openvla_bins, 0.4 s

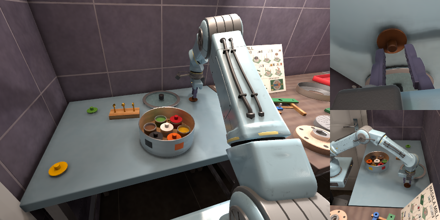R 156 -94 826, -2 84 54, 3 54 -84, 28. Camera 402, 0 -85 -53

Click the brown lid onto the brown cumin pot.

128 140 133 128 129 129 98
